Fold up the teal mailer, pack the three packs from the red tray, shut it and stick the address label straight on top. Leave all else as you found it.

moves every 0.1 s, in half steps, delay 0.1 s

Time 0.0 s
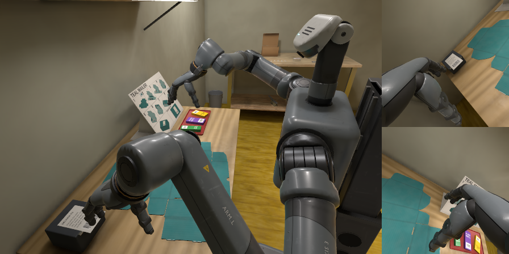C529 R493585449500600500409500543096t517487622i529606624m506607625r482607621e571560509 L466596327500600500590500457096t517513622i529394623m506393625r482393621e543609281

hold
R500496500 L500496500
R500486500e500486500 L500486500e500486500
R500472500e500470500 L500472500e500472500
R501460501e500460500 L500458500e500460500
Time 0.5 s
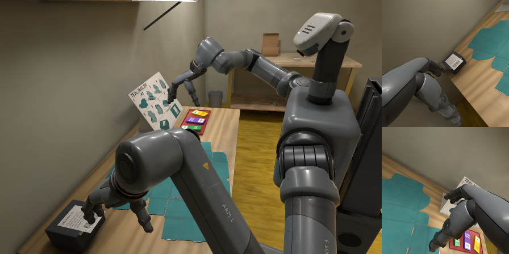C529 R493582449500600500409501542096t517487622i529606624m506607625r482607621e571559508 L466594327500600500590500457096t517513622i529394623m506393625r482393621e543608281

R503450500e500456500 L503450500e497454500
R500446500e499454499 L501446501e496450499
R500452500e499456499 L500452500e497456500
R500458500e500458500 L500458500e500458500
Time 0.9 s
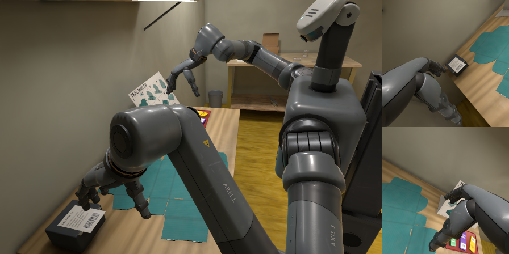C529 R493572449500600500409500542096t517487622i529606624m506607625r482607621e571550508 L466584327500600500590500457096t517513622i529394623m506393625r482393621e543599281

R500460500e500458500 L500460500e503460500
R500456500e500456500 L500456500e500456500
R500458500e500458500 L500458500e500458500
R500458500e500458500 L500458500e500460500
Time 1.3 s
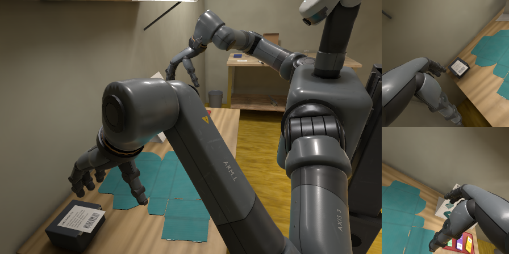C529 R493563449500600500409500543096t517487622i529606624m506607625r482607621e571540508 L466574327500600500590500457096t517513622i529394623m506393625r482393621e542589281

R500460500e500458500 L500460500e500460500
R500460500e501460501 L500462500e503460500
R501462501e501460501 L500462500e503460500
R501466501e501462501 L501466501e504462501
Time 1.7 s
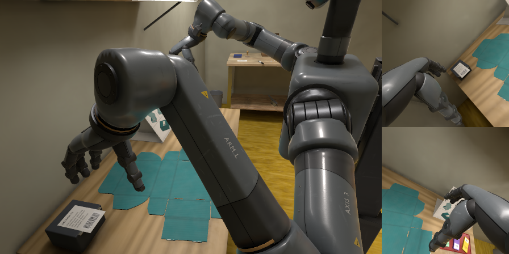C529 R493554449500600500409500542096t517487622i529606624m506607625r482607621e571531508 L466566327500600500590500457096t517513622i529394623m506393625r482393621e543580281

R500478500e501472501 L501478501e506474500
hold
R500500500
hold
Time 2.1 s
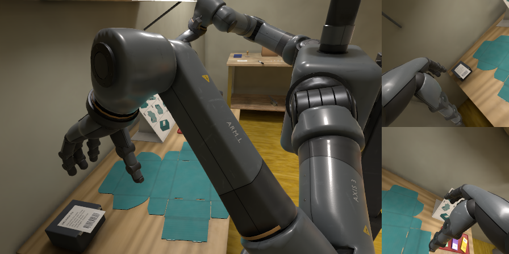C529 R493550449500600500409500542096t517487622i529606623m506607625r482607621e571526509 L466562327500600500590500457096t517513622i529394623m506393625r482393621e543575281

hold
hold
B500500501
B500500507
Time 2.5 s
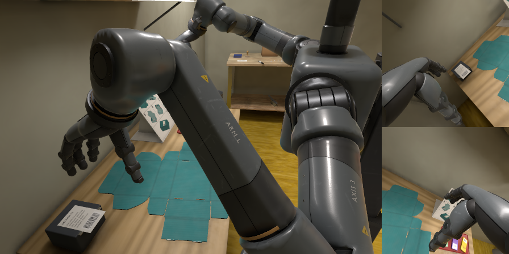C529 R493550449500600500409500543096t517487622i529606624m506607625r482607621e571526509 L466562327500600500590500457096t517513622i529394623m506393625r482393621e543575281

B500500516
B500500528
L501500496 B500500538
R500498494 B500500547
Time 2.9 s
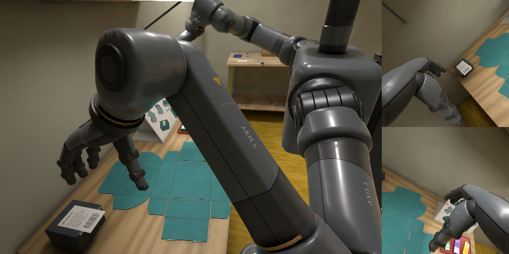C529 R490550445500600499408501539096t517487622i529606624m506607625r482607621e566526507 L469562322500600500592500461096t517513622i529394623m506393625r482393621e548575279

L501500496 B500500555
B500500562
R500500500 L501498499 B500500568
B500500573
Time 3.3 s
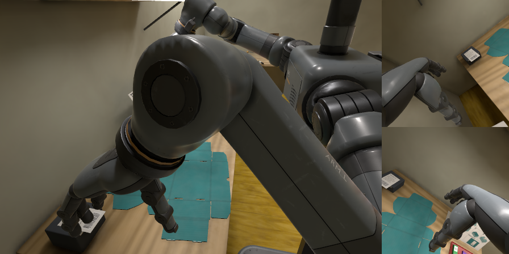C529 R482550423500600500402501521096t517487622i529606623m506607625r482607621e548526500 L483562298500600500598500478096t517513622i529394623m506393625r482393621e566575272

R501500499 L501500499 B500500577
L501500499 B500500581
B500500582
B500500582
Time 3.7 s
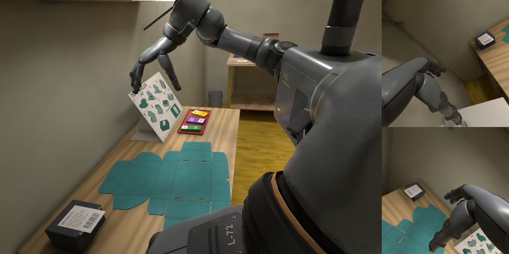C529 R478550394501600500400501498096t517487622i529606623m506607625r482607621e524526484 L508562273500600500600500501096t517513622i529394623m506393625r482393621e593575266

B500500582
B500500580
B500500575
B500500570
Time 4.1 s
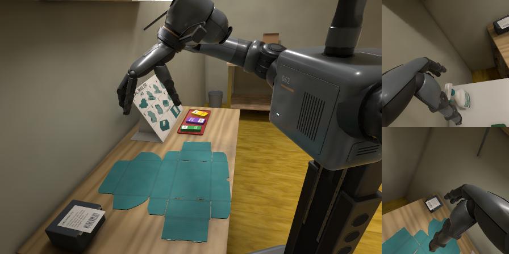C529 R480550364501600500403501475096t517487622i529606623m506607625r482607621e504526462 L538562253500600500597500525096t517513622i529394623m506393625r482393621e623575267

B500500564
B500500556
B500500548
B500500539
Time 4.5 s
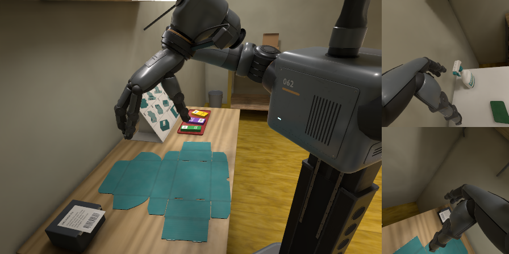C529 R487550341500600500410501457096t517487622i529606623m506607625r482607621e492526442 L564562243500600500591500542096t517513622i529394623m506393625r482393621e646575273

B500500529
R497500503 L497500503 B500500519
B500500509
R499500504 L496498502 B498500498
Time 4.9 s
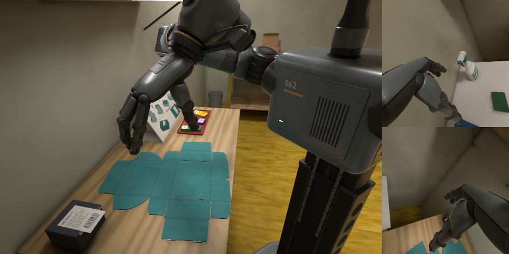C529 R491550332500600500413500450096t517487622i529606624m506607625r482607621e487526431 L576562241500600500587500549096t517513622i529394623m506393625r482393621e657575278

R499500504 B495500486
B490500473
R502498504 L502498504 B485501460
L500498506 B481501450
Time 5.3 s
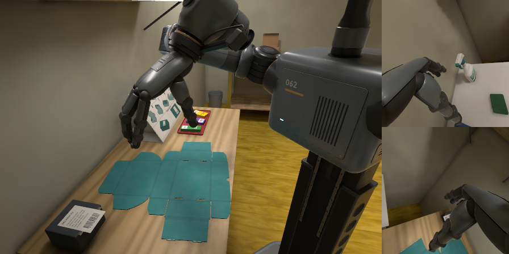C529 R491550339501600500411501455096t517487622i529606623m506607625r482607621e490526436 L571562243500600501589500545096t517513622i529394623m506393625r482393621e655575277

R502498507 B478501441
B474502435
B471502428
L501500501 B470502424
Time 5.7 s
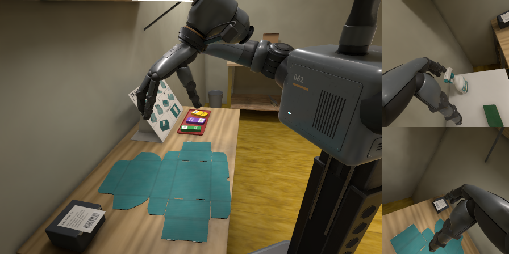C529 R492550366501600500404501471096t517487622i529606623m506607625r482607621e508526458 L554562256500600500596500528096t517513622i529394623m506393625r482393621e644575274

R504498501 L501498501 B470502423
B469502421
B470502423
B471502426
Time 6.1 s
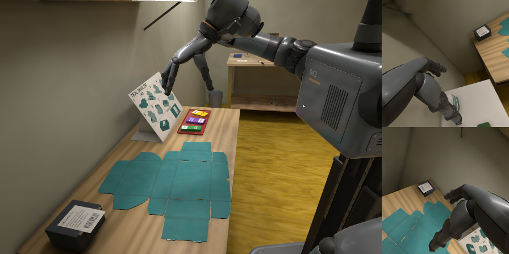C529 R501550393501600500400500491096t517487622i529606623m506607625r482607621e539526484 L539562274500600500600500508096t517513622i529394623m506393625r482393621e628575273

B473502432
B476502441
B480501450
L500502497 B484501461
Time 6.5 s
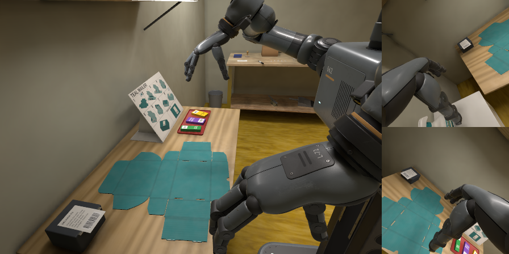C529 R516550422500600500401500514096t517487622i529606623m506607625r482607621e571526500 L526562297500600500599500486096t517513622i529394623m506393625r482393621e614575275

R496500496 L498502496 B489501471
B493501482
R496500496 L498502496
R497502497
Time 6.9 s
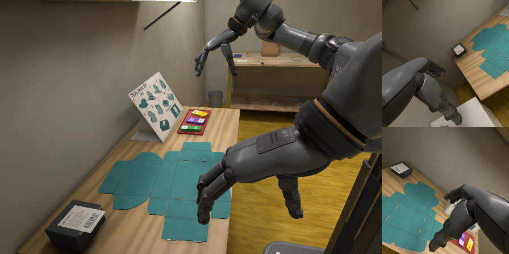C529 R523550430500600500402500522096t517487622i529606623m506607625r482607621e586526505 L523562305500600500598500478096t517513622i529394623m506393625r482393621e609575277

hold
L500500500
hold
hold
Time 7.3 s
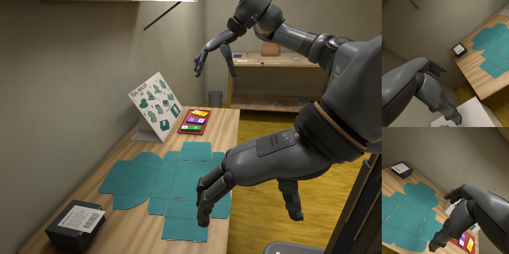C529 R522550429500600500402501521096t517487622i529606623m506607625r482607621e585526504 L523562304500600500598500478096t517513622i529394623m506393625r482393621e609575277

hold
hold
R500500500
hold
R498508509500498500500 L495508509500502500500 B500500500
